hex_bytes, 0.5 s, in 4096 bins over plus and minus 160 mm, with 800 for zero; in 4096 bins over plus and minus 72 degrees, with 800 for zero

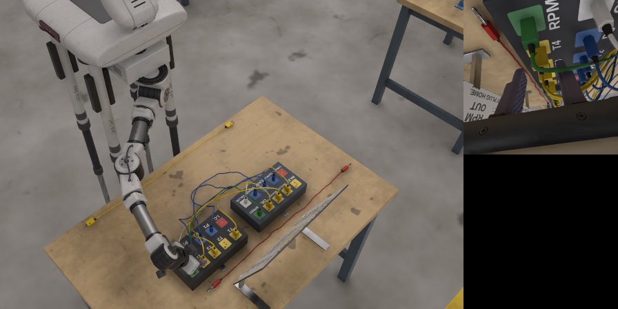R -96 1535 801, 42 81 41, -70 0 72, 39. Base. Camera 1649, 1 77 64, 100 -1 0

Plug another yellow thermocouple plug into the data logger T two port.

78AB123D67D9898830956800800800
